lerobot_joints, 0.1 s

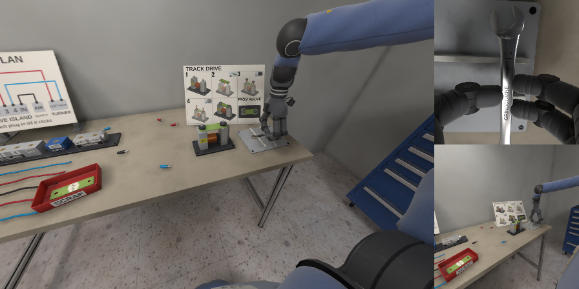R joints 144 54 -135 125 -77 27 -31, 582 -374 48, -6 0 -100, -100 -4 6, 7, tips 0 -15 158, 15 14 160, -15 15 159. Torso joints 458. Base. Head -14 40. Camera 137 -27 433, 74 -18 -65, -24 -97 0
{"j1.pos": 144.4, "j2.pos": 53.8, "j3.pos": -135.1, "j4.pos": 125.1, "j5.pos": -77.1, "j6.pos": 27.4, "j7.pos": -30.7, "grip.pos": 4, "thumb_x.pos": 0.0, "thumb_y.pos": -15.0, "thumb_z.pos": 158.1, "index_x.pos": 15.2, "index_y.pos": 14.1, "index_z.pos": 159.6, "middle_x.pos": -15.2, "middle_y.pos": 14.7, "middle_z.pos": 159.4, "t1.pos": 458.0, "forward.pos": 0.0, "left.pos": 0.0, "turn_left.pos": 0.0, "pan.pos": -14.1, "tilt.pos": 39.9}

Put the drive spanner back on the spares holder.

{"j1.pos": 142.0, "j2.pos": 54.6, "j3.pos": -135.3, "j4.pos": 126.0, "j5.pos": -75.7, "j6.pos": 24.3, "j7.pos": -29.8, "grip.pos": 0, "thumb_x.pos": 0.0, "thumb_y.pos": -0.5, "thumb_z.pos": 149.3, "index_x.pos": 15.2, "index_y.pos": 0.6, "index_z.pos": 152.5, "middle_x.pos": -15.2, "middle_y.pos": -0.1, "middle_z.pos": 151.6, "t1.pos": 459.0, "forward.pos": 0.0, "left.pos": 0.0, "turn_left.pos": 0.0, "pan.pos": -14.1, "tilt.pos": 39.9}
